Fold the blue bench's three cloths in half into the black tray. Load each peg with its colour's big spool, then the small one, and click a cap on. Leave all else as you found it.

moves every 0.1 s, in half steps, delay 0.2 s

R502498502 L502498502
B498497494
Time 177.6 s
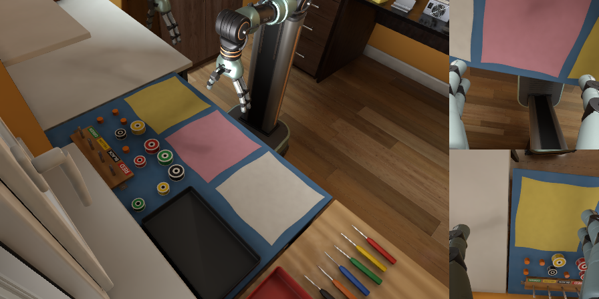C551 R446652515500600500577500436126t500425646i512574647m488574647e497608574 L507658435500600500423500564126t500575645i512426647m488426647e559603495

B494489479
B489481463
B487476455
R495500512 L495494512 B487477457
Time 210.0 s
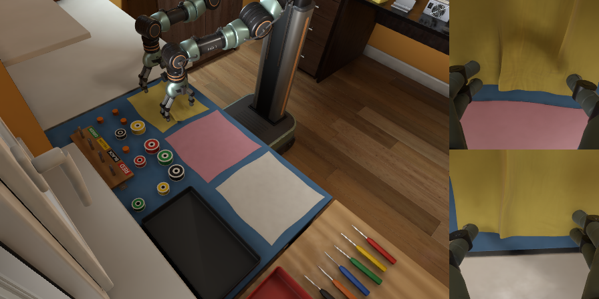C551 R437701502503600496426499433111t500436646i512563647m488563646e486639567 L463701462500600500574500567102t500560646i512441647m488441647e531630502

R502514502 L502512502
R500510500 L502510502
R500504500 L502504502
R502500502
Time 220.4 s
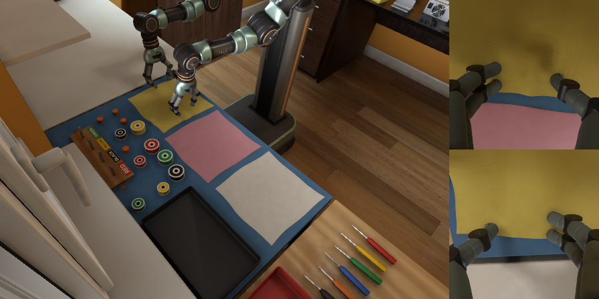C551 R440701505514597483426499433055t500462645i512534647m488534647e486645574 L468701466491599505574503567056t500539646i512466647m488466647e539640507

R496498498506500504500t500513498i500492499m500492499 L500498498500500498500t500488498i500508499m500507499
R496496498506500504500t500498501i500506501m500505501 L500496498498500496500t500501501i500495501m500495501
R496496496506500504500 L502496498
R496496496506500504500 L500498500498500498500
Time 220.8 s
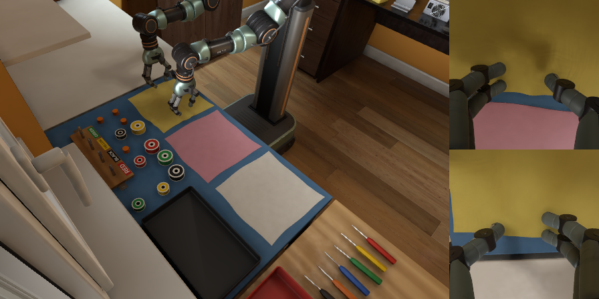C551 R439701504512598487426500433040t500470645i512527646m488527646e485643572 L468701465493600505574502567042t500531645i512472646m488472646e538639507

R496498496506500506500m500503500 L500498498498500498500
R496498496506500506500i500501500 L500496500498500496500
R496498496506500506500 L502496500498500496500
R496496496506500506500 L502498500498500498500
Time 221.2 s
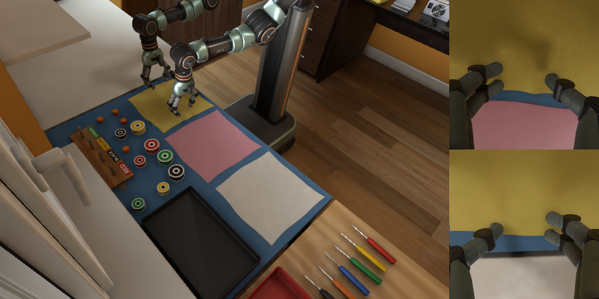C551 R438701503509599491426501433049t500466646i512533647m488532647e484641569 L467701464495600504574501567049t500534646i512467647m488468647e537637506

R496496496508500506500 L502498500496500498500
R496496496508500506500 L502498500496500496500
R496498496507500508500 L502498498
R496498496505500508500 L502498498498500498500
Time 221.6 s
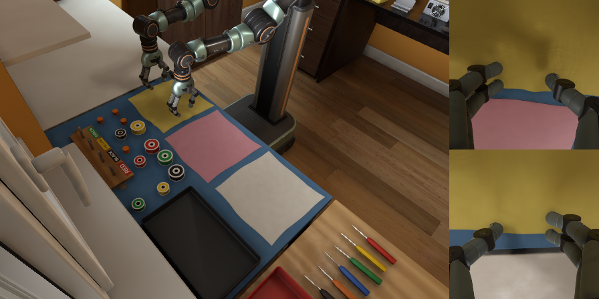C551 R436700502504600496426501433049t500466646i512533647m488533647e484638567 L468701464498600502574500567049t500534646i512467647m488468647e536636506

R498498496504500504500 L502496500498500498500
R500498500502500502500 L502496502
hold
hold
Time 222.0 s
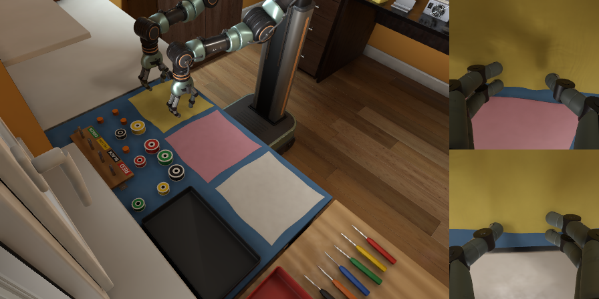C551 R435701501500600500426500433049t500466646i512533647m488533647e484636564 L468700464500600501574500567049t500534646i512467647m488468647e535635506

hold
R502500502 L504500502
R502502502 L502502502
R502506502 L502506500
R500510502 L502510500
R500512502 L502512502
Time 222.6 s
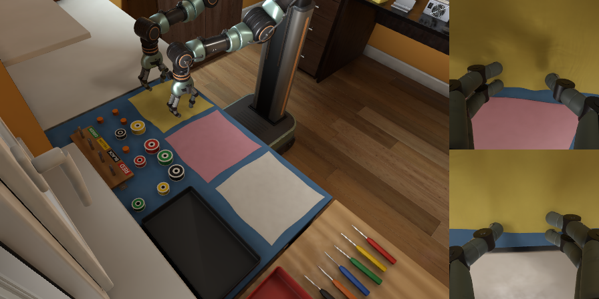C551 R435701501500600500426500433049t500466646i512533647m488533647e484636564 L468701464500600501574500567049t500534646i512467647m488468647e535635506

R502510502 L502512502
R502510502 L502510502
R502510502 L502510502
R502506500 L502506500
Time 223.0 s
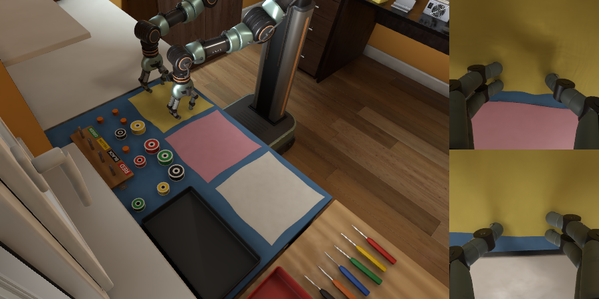C551 R435704501500600500426500433049t500466646i512533647m488533647e484636564 L468704464500600501574500567049t500534646i512467647m488468647e535635505

R502506502 L502506502
Lm500499500
L502506502
Lm500498500
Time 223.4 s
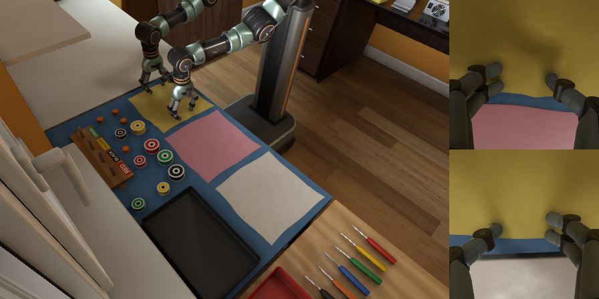C551 R435705501499600500426500433050t500466646i512533646m488532646e483635564 L468705464500600500574500567049t500534646i512467647m488468646e535635505

Rm500501501
Rt500504500i500496500m500497500 Lt500496500i500504500m500503501
Rt500512500i500488500m500489500 Lt500488500i500511500m500511501
Rt500512498i500492499m500492499 Lt500488497i500509498m500508499
Rt500525492i500483495m500482495 Lt500475492i500518495m500519495
Rt500535485i500476491m500475491 Lt500469485i500524491m500529490
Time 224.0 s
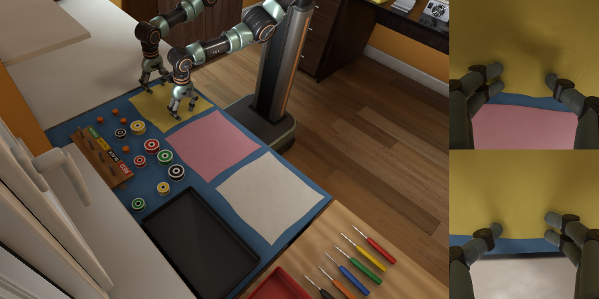C551 R435705501499600500426500433047t500466646i512530647m488531646e483635564 L468705463499600500574500567045t500532646i512470647m488469647e535634504

Rt500530487m500477492 Lt500475488i500521493
Rt500518493i500484495m500483495 Lt500485494i500515496m500519495
Rt500507499i500492499m500491499 Lt500497502i500505501m500508500
Rt500502501i500495500m500494500 Lt500501504i500499503m500504501
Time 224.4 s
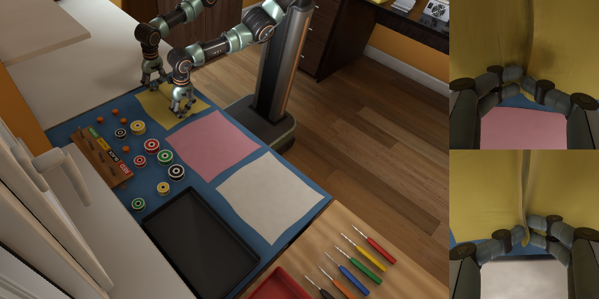C551 R435706501500600500426500433000t500494637i512510641m488511641e483636564 L468706463500600500574500567000t500502635i512493640m488490641e535635505

Rt500498503i500498501m500497501 Lt500505505i500496504m500502501
R502500500t500496503i500500501m500499501 Lt500506505i500496503m500501501
Rt500495504i500502502m500500501 Lt500506504i500496502m500500501
Rm500501501 Lt500505503i500497502m500499502
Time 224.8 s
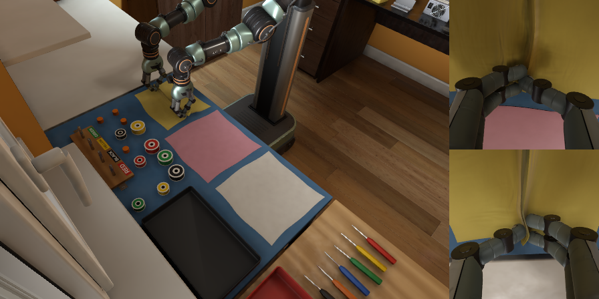C551 R435705501499600500426500433000t500493640i512510643m488511644e483636564 L468705464500600500574500567000t500503639i512495643m488491644e535635505

Rt500496503i500503502m500503502 Li500497502m500498502
Lt500503502i500497502
Rt500496502 Lt500503502
hold
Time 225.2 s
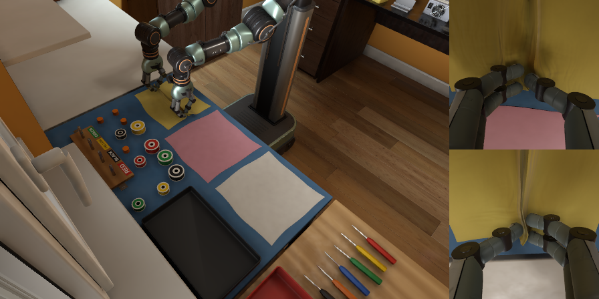C551 R435705501499600500426500433003t500490643i512510644m488510644e483636564 L468705464500600500574500567001t500509643i512492645m488491645e535635505

Rt500496502
L504498502t500507502i500493502m500493502
Rt500495502i500503502 L504492502t500521503i500480503m500480503
L502482500t500532502i500471502m500470502
L502472500t500530500i500470500m500471500
L500470500t500520499i500473498
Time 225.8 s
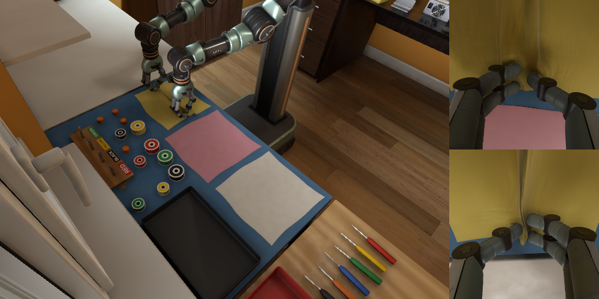C551 R435705501499600500426500433004t500490643i512511645m488511645e483635564 L468705464500600500574500567013t500516645i512486646m488485646e535635505

L502478502t500509499i500486498
L502486502i500496500
hold
hold
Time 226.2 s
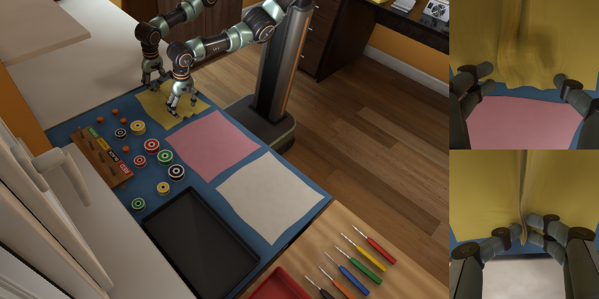C551 R435705501499600500426500433005t500489643i512510645m488511645e483635564 L468700464500600500574500567072t500545646i512455646m488457647e535635506

hold
Li500501500
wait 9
L502504500
L502510500
L500516500
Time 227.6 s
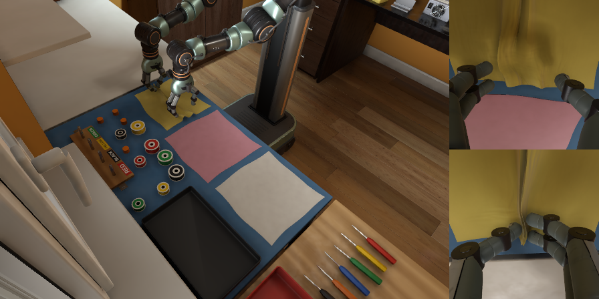C551 R435705501499600500426500433005t500489643i512510645m488511645e483636564 L468699464500600500574500567072t500545646i512456647m488456646e535635506

L500524502
L502524502
L502520502
hold
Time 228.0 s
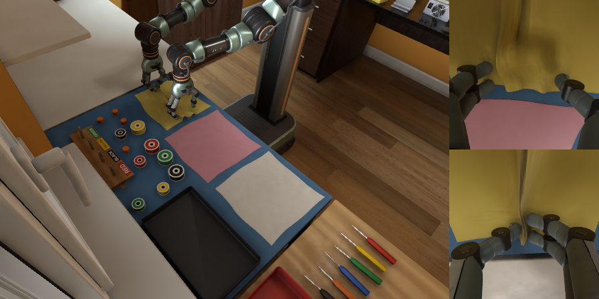C551 R435705501499600500426499433005t500489643i512510645m488511645e483636564 L468703464500600500574500567072t500545646i512456647m488456646e535635505

Rm500502501 L504506502
Li500499500
hold
Rm500502501 Lt500501500i500497500m500497501
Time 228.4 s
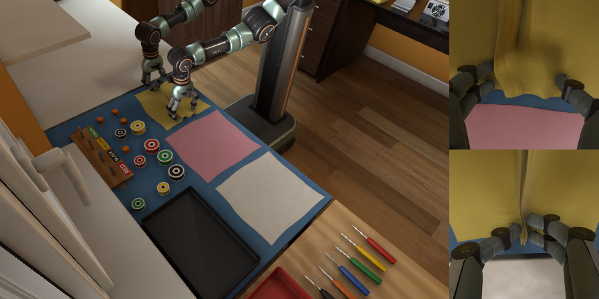C551 R435705501499600500426499433006t500488644i512511645m488511645e483635564 L468705463499600500574500567072t500546646i512457647m488457646e535635505

Rt500489504i500510503m500510503 Lt500510500i500488500m500487501
Rt500466507i500533506m500533506 Lt500522499i500476499m500476500
Rt500449504i500548503m500548504 Lt500529498i500469498m500468498
Rt500447499i500553499m500546500 Lt500518499i500473497m500465496
Rt500451493i500547492m500547492 Lt500509500i500491500m500467492
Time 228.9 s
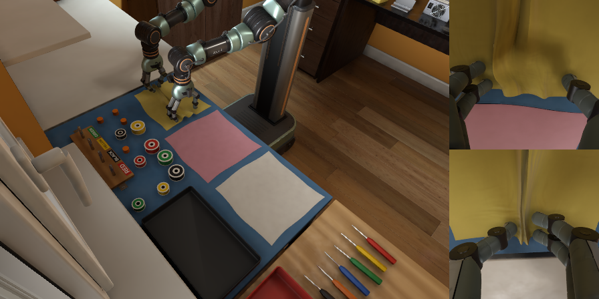C551 R435704501499600500426499433030t500477648i512524649m488524649e483635564 L468705464499600500574501567096t500559646i512442647m488451648e535635505

Rt500458489i500526494m500528493 L500504500i500502501m500477492
Rt500464487i500515495m500517495 Lt500499501
Rt500485493i500504499m500507498 Lt500496501i500506502m500509504
Rt500505503i500500499 Li500505502m500516506
